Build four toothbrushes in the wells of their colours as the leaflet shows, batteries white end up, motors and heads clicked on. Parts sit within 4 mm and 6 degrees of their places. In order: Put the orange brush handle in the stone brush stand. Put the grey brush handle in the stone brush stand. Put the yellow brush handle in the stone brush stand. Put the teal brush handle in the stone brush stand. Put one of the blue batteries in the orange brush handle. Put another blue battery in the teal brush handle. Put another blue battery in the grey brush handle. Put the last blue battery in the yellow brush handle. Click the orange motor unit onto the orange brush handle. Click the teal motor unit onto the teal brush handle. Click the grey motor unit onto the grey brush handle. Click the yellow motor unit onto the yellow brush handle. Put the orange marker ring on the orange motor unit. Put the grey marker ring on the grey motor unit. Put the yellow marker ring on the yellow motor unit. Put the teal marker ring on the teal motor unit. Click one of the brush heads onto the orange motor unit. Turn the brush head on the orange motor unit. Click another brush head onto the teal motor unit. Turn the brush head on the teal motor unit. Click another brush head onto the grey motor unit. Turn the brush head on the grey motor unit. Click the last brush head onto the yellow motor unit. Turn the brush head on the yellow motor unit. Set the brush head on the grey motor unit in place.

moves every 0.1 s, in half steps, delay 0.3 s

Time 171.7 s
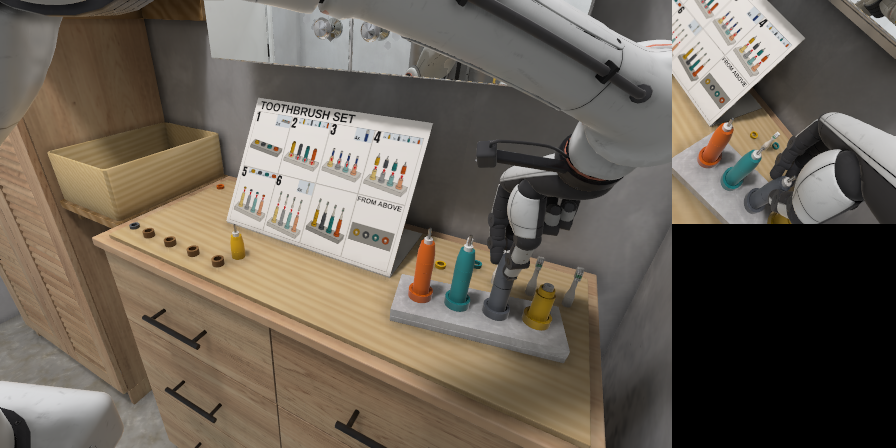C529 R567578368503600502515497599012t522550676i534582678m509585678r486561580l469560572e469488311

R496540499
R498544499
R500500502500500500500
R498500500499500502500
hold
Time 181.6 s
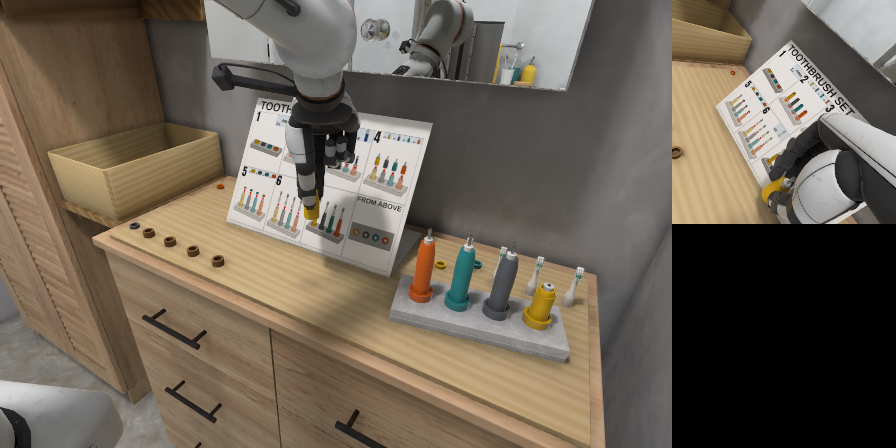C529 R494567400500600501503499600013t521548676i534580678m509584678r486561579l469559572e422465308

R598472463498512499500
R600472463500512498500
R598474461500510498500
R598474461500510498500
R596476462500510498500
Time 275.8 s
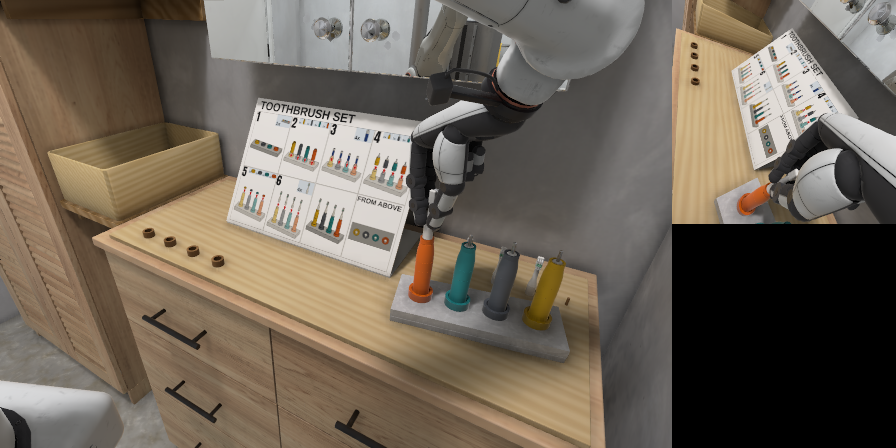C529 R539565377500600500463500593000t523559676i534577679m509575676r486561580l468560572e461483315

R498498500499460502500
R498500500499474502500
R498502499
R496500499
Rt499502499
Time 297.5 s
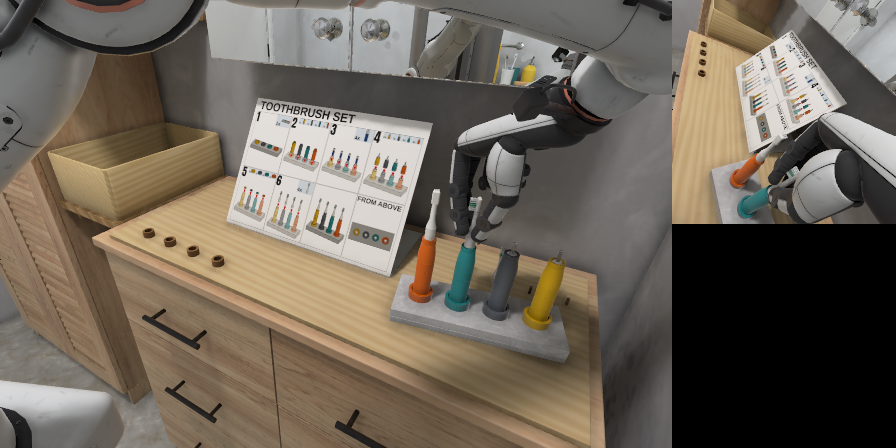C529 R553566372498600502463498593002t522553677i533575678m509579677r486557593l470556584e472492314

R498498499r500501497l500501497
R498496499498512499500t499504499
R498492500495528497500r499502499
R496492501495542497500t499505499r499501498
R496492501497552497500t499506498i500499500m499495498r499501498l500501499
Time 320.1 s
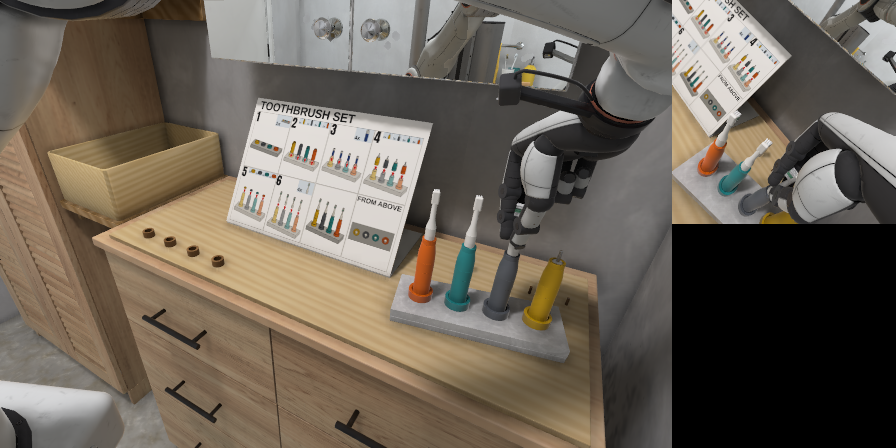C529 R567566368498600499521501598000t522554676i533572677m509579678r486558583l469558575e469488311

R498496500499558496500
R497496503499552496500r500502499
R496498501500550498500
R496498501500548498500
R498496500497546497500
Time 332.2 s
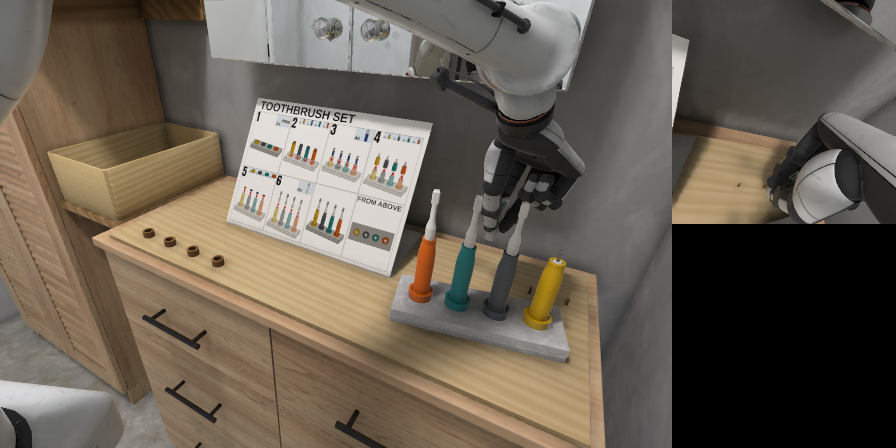C529 R570573390490599504584506553000t521555676i533569678m509578678r485561580l469559573e460484321

R537470468499534496500
R542458454499532494500
R540450438499530494500
R519452427500524494500
R497466422501518496500
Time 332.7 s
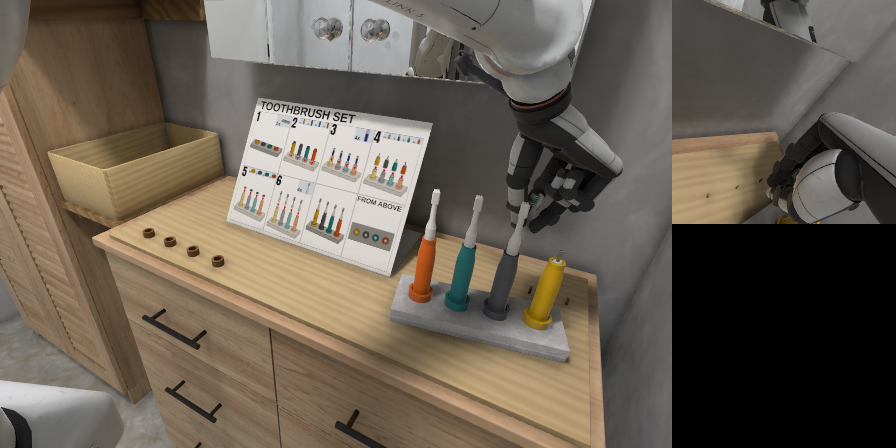C529 R580566380495600508597503524000t522556676i534570678m509578679r485561580l469559573e459483320

R487486439499514496500
R489500464498510499500
R494506485498506500500
hold
hold
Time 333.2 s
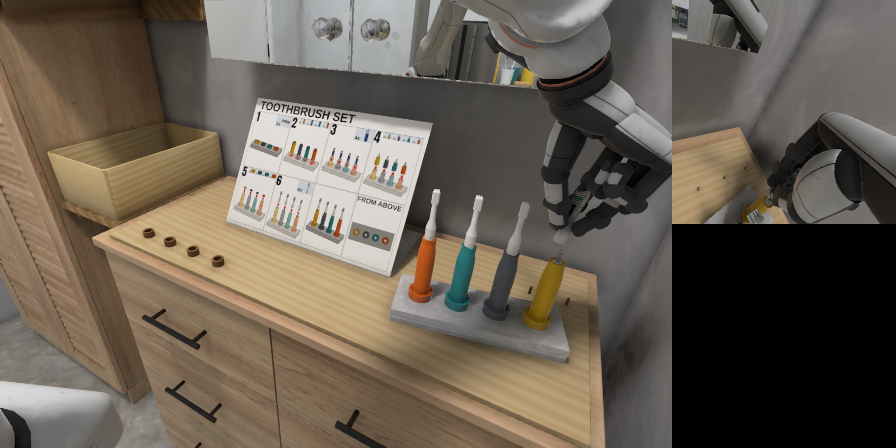C529 R581559365500600509600499508000t522556675i534570678m509578679r485561580l469559573e454478315

R496498499
hold
R498498499498498499500
R496498501494496491500
R494498501490492484500
R492498502489492480500
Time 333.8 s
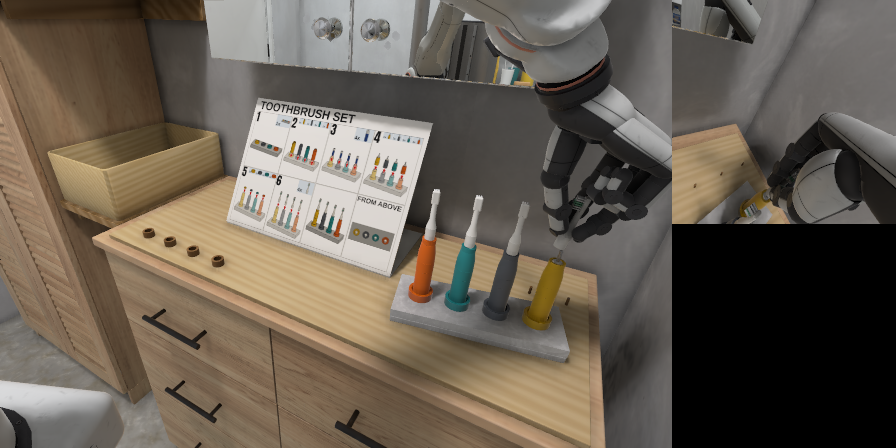C529 R581560363500600509600499506000t522556675i534570678m509578679r485561580l469559573e453477314

R494498501491492482500
R495498503495494489500
R498498500
hold
hold
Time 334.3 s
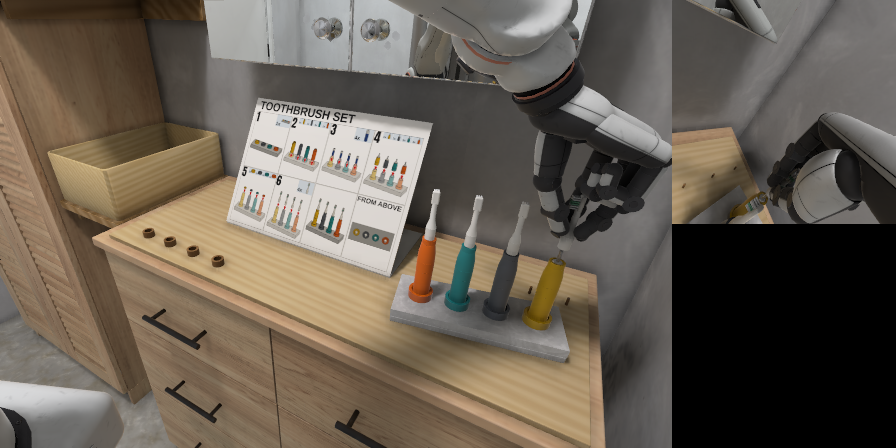C529 R581560363512599501598488513000t522556675i534570678m509578679r485561580l469559573e449475314

hold
R498498499500500502500
R498500499503500505500
R498504499
R498508499
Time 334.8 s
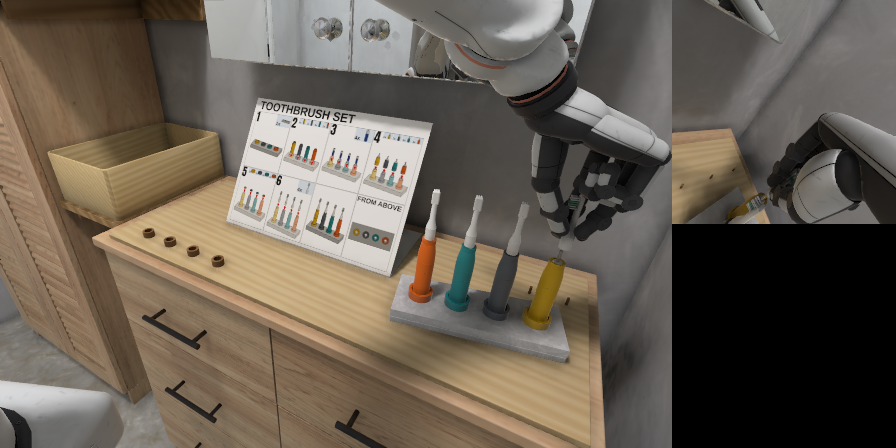C529 R581560364514599500598486514000t522556675i534570678m509578679r485561580l469559573e448474314

R496508501
R498508500
R498508499
R498508499
R498510499
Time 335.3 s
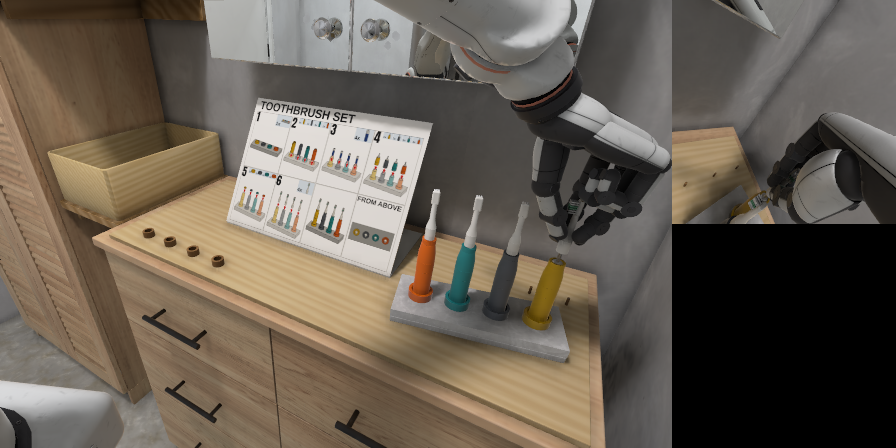C529 R581562364512599502598488514000t522556675i534570678m509578679r485561580l469559573e449475314

R498512500
R498498500500500500500
hold
hold
hold
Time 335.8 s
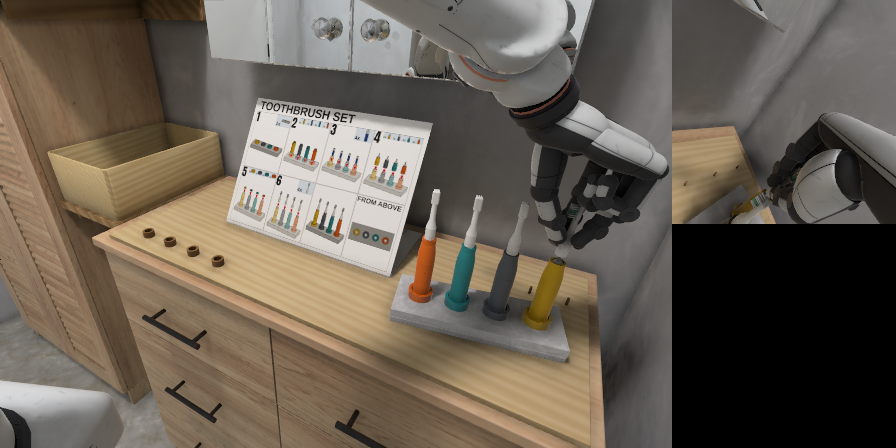C529 R581563364512599502598488514000t522556675i534570677m509578678r485561580l469559573e450475314

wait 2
Ri499497499
R496500499t500508498
R496506499i498496499
R498508499
R498510499m500494498
R498514499
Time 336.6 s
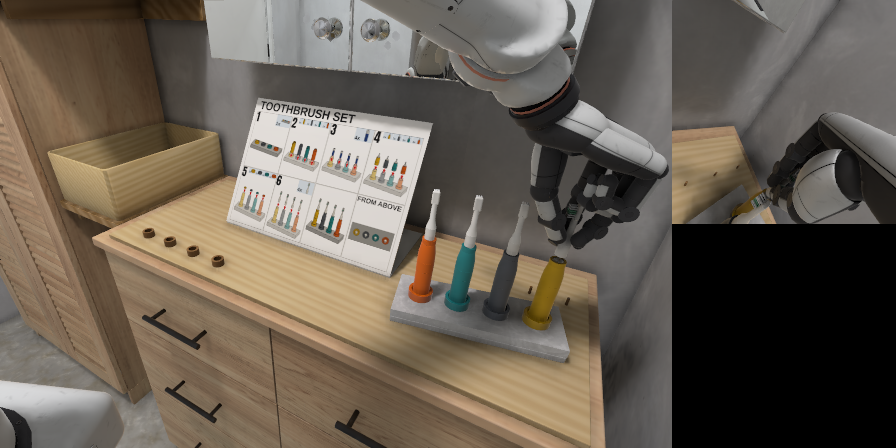C529 R581563364512599502598488514000t522556675i534570678m509578679r485561580l469559573e450475314

R498518499
R498522499499500502500
R496524499
R496526499
R496530499
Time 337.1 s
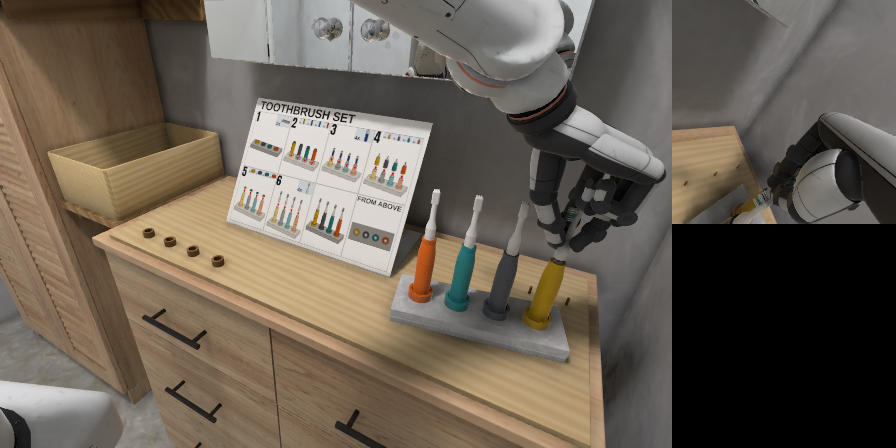C529 R581564364513599502598487514000t522557676i533569678m509578679r485561580l469559573e450475314

R498530499
R496532499
R495536497
R495542497
R495546497
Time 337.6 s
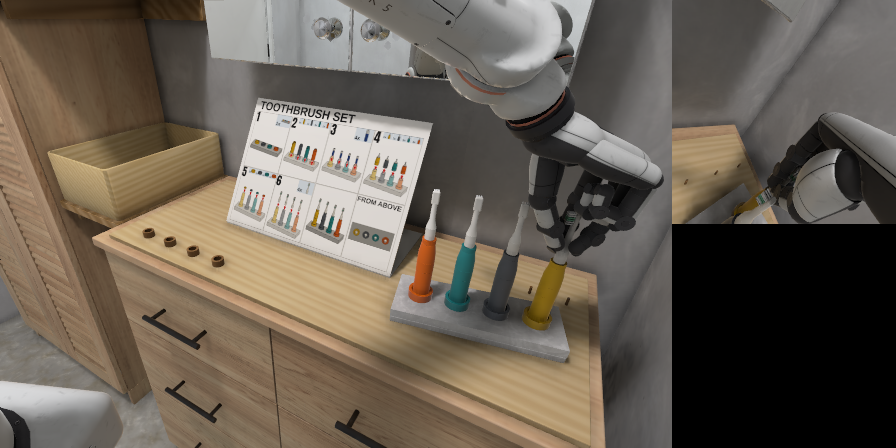C529 R581566364513599502598487514000t522557676i533569678m509578679r485561580l469559573e451476315

R500500500500500500500
hold
Rt501506498m499493496
R498502500
hold
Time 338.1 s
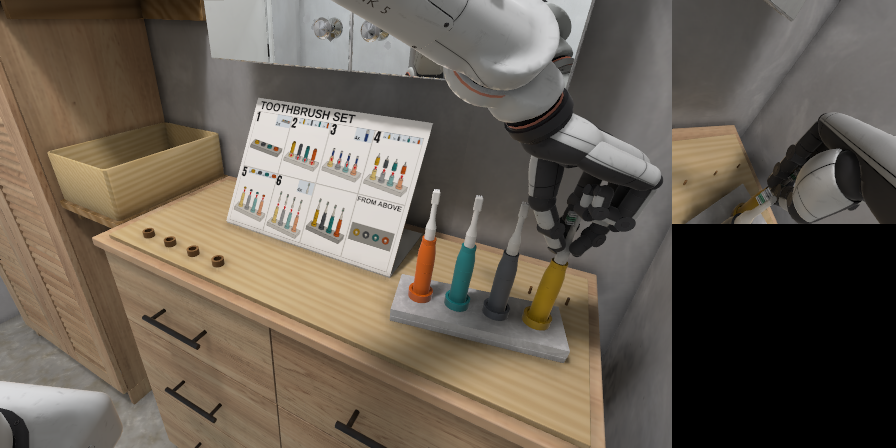C529 R581566364514599502598486514000t522557675i533569678m509579679r485561580l469559573e450476314

hold
Rt500504499i500498499m500496498
Rt500501500i500499500m500499500
Rt500499500i500501500m500501500
Rt500498500i500502500m500502500
Rt500498500i500503500m500502500
Rt500497500i500503500m500503500
Rt500492500i501514501m500507499r500498503l500499502
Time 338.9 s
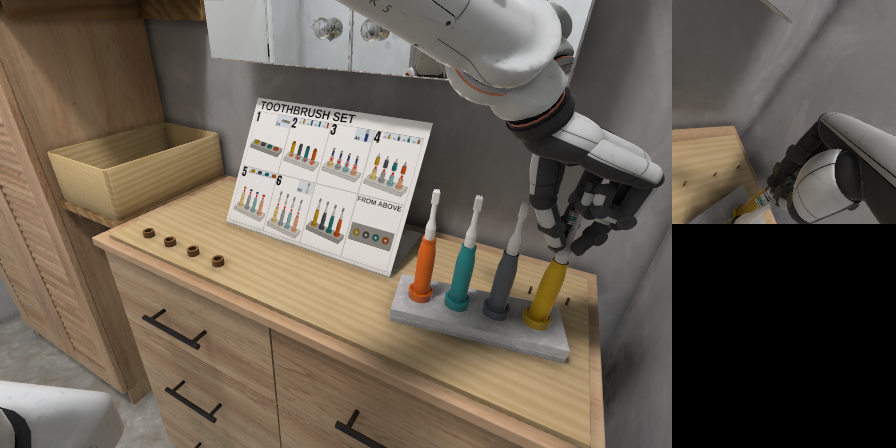C529 R582566364514599502598486514000t521556676i533570678m509579679r485561580l469559573e450476314

Rt500491501i501517500m500509499r501496505l501496504
Rt500494501i501521500m500508499r500497509l501497507
Ri499510500m500503500r500500506l501499504
R498496499499496502500i499501500m500499500r500500504l501500503
R498496499497488511500i500496500m500497500r500500503l501500502
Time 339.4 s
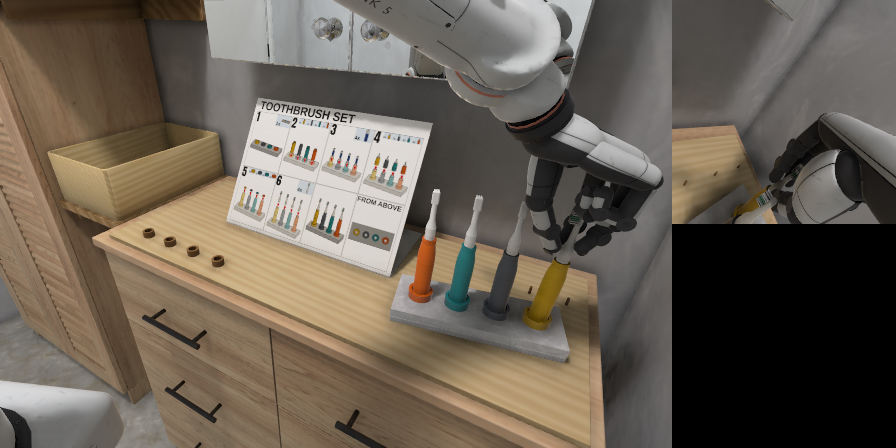C529 R581566364513599502598486514014t521548676i534581678m509586678r486559582l469557574e451476314

R498494499496478517500i500496500r500500503l501500502
R496494499496472517500r500500503l501500502
R496496499499464511500r500500503l500500503
R498496499501454504500
R499498496502452501500r500499502l500500503
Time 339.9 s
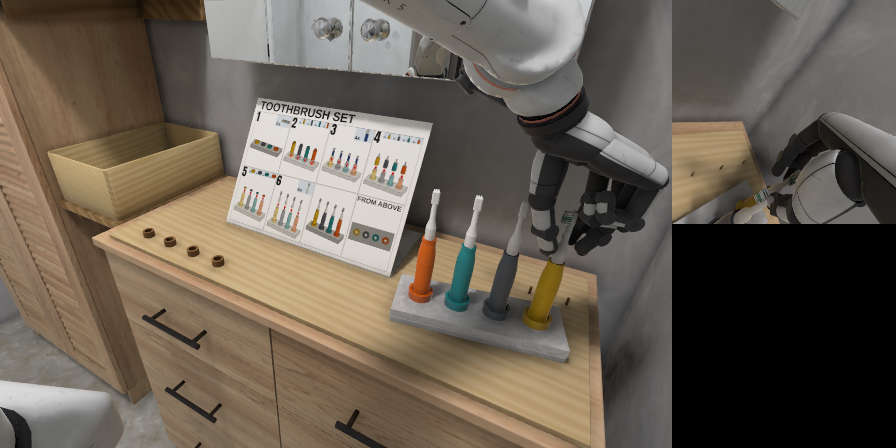C529 R581566364506600501597494523021t521546677i534588678m509588678r486558590l470556581e453477314

R499498496502450500500
R500496498502450500500
R500496498502448500500
R499498496502440501500
R499500494502432501500
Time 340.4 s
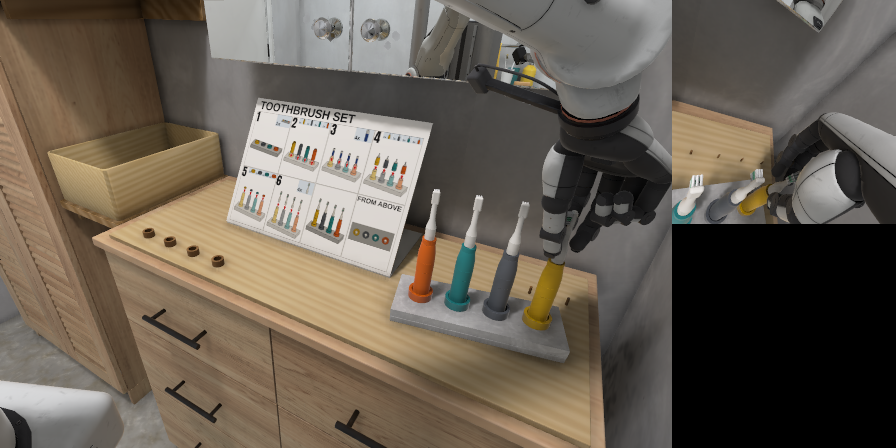C529 R581566364501600500580499560020t521546677i533587678m509587678r486557594l469555585e459481312

R499500496502434501500
R500500498502438501500
R499500496501446504500
R499500496501458504500
R497500497500476502500
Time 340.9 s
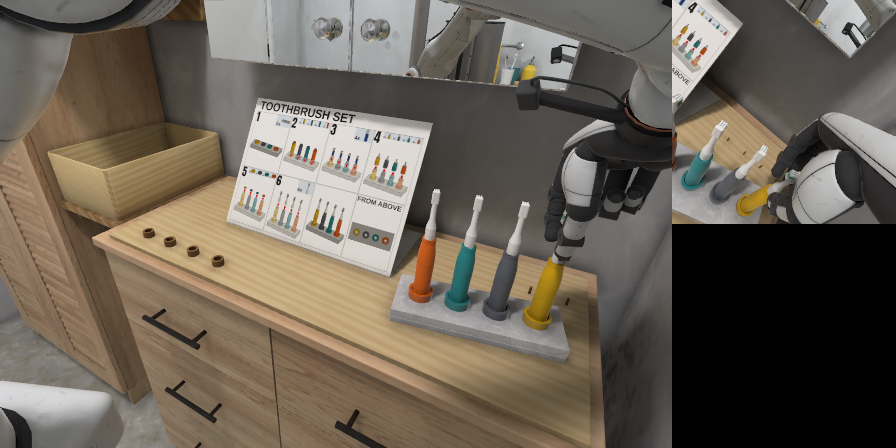C529 R581566363502600501535499594020t521546677i533587678m509587678r486557594l469555585e472491310

hold
hold
hold
hold
hold
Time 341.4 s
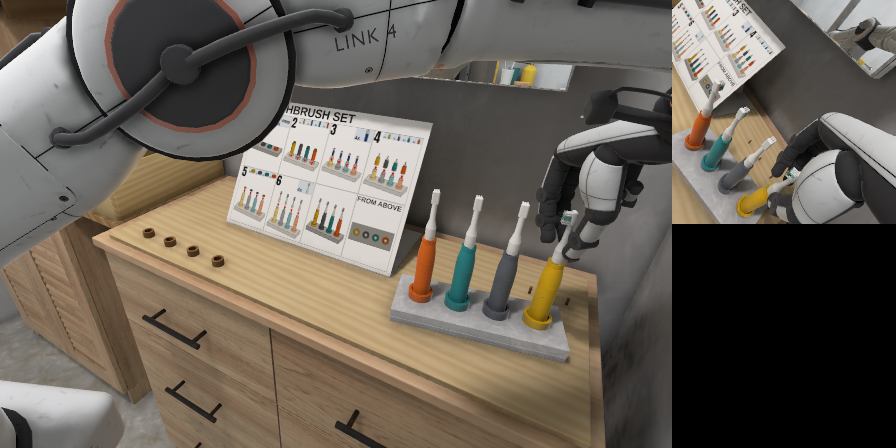C529 R581566363501600502503498600020t521546677i533587678m509587678r486557594l469555585e483505310

R496498501
hold
hold
R498498500
hold
hold
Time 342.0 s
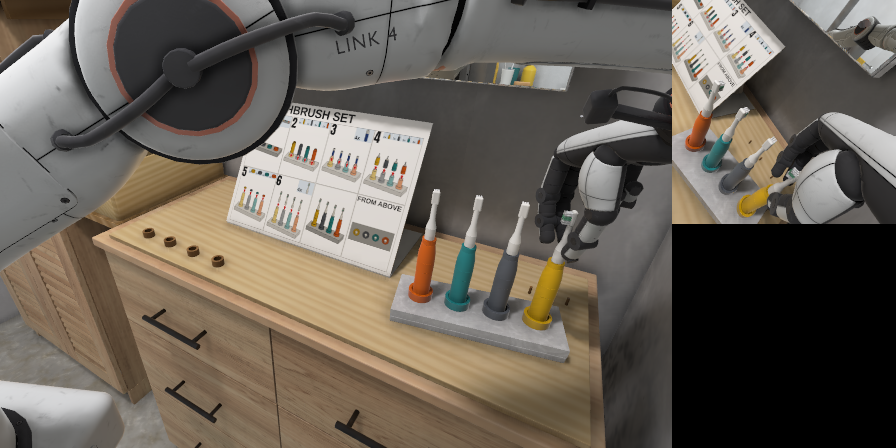C529 R581566363501600502504498600020t521546677i533587678m509587678r486557594l469555585e483505310

Rt500505500i500496500m500496500
hold
Rt500505500i500496500m500496500
Rt500505500i500496500m500496500
Rt500504500i500496500m500496500
Rt500504500i500496500m500496500
Rt500505500i500496500m500496500
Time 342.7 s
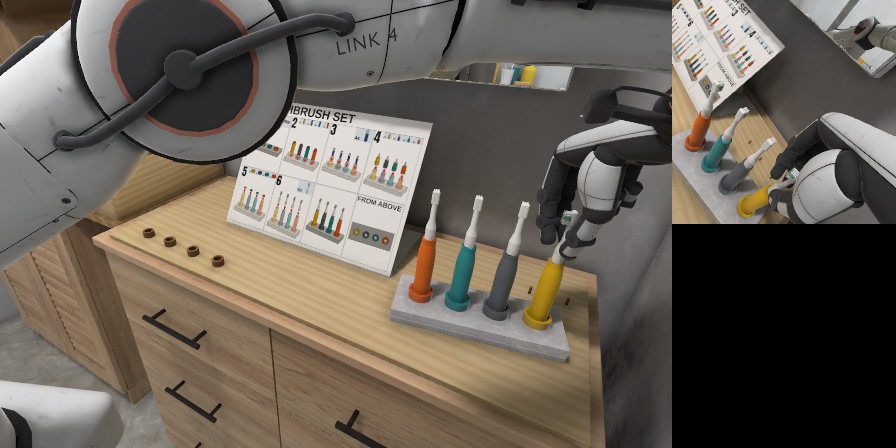C529 R581566363501600502503498600011t521551677i533583678m509583678r486557594l469555585e483505310

Rt500500499i500496500m500501500
Rt500499500i500495500m500501500
Rt500502499i500499500m500499499
Rt500507499i500500499m500496499r500500498l501500498
Rt500508498i500500499r500500496l501501496
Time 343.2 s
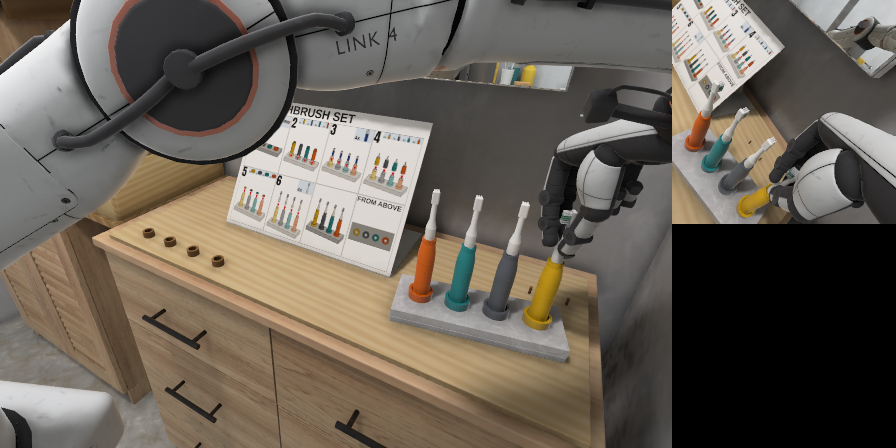C529 R581566363501600502503498600003t522554677i533577678m509581678r486557594l469555585e483505310

Rm500496499r500500496
Rr500500496l501501496
R498498499498506500500m500495498r500500496l500501497
R498496500496522501500r500500496l500501497
R498496500496538501500r500501496l500501497
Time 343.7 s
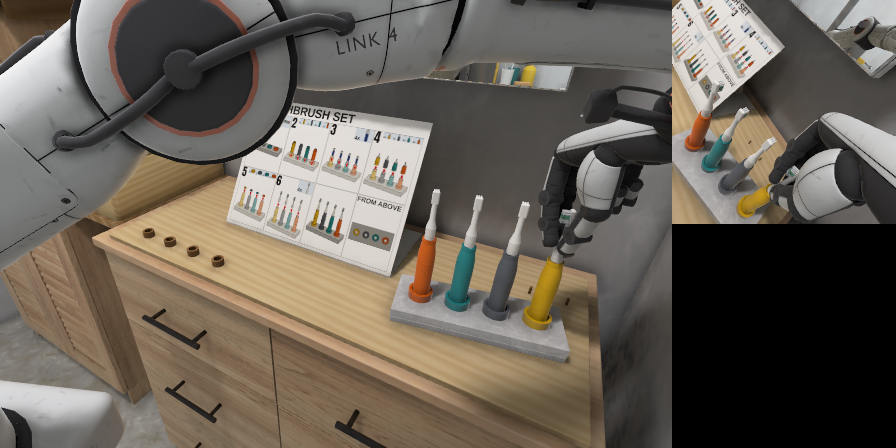C529 R581566363501600502503498600000t522556676i534576677m509581678r486557590l470556581e483505310

R498496500498548500500t500506498i499499500m500494498r500501496l500501497
R498496500500556498500t500507498l500501497
R498496500500564498500m499494497r499501497l500501497
R496496501499568496500m499494497r499501497l500501497
R496496501499562496500
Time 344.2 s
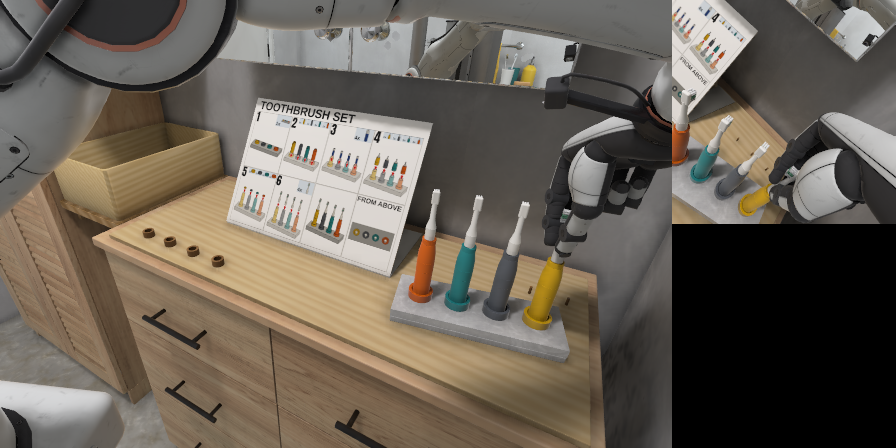C529 R581566363499600500533501594001t522556677i533575677m509580679r486558584l469558576e476496310

R496496501499558496500r500502498
R498496500500556498500
R498494500498552499500
R498496500498550499500r499502499
R499496502497550497500
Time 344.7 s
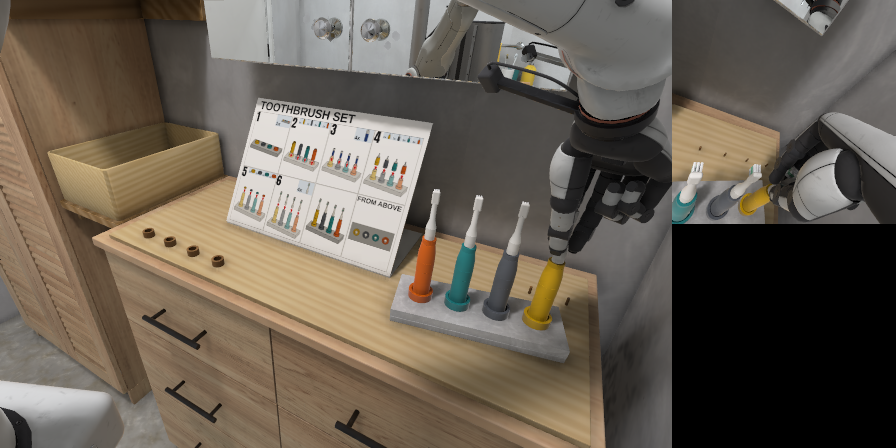C529 R581566363499600500580501561000t522556677i533576677m509580678r486559580l469559573e462482311

R498496500497548497500
R499494502498550499500
R498496500498548499500
R498498500498544499500
R498498500498528499500
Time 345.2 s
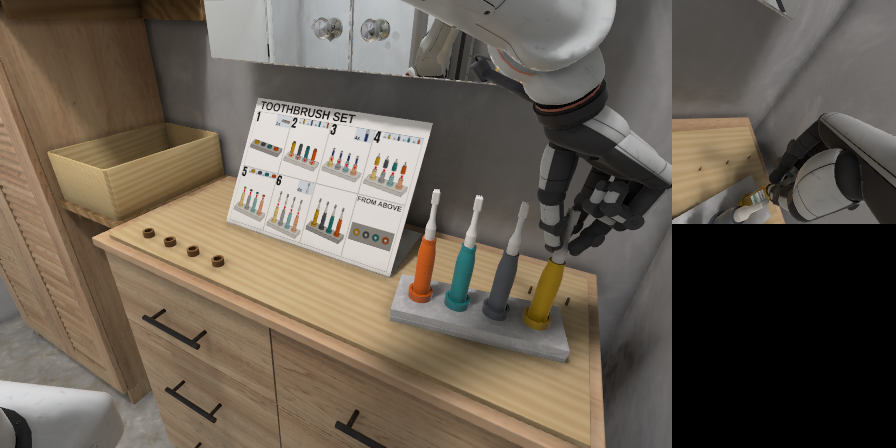C529 R581566364499600501599501513000t522556677i533576678m509580678r485561579l469559573e455479316

R498498500498512500500
hold
R498500499
hold
R498498499
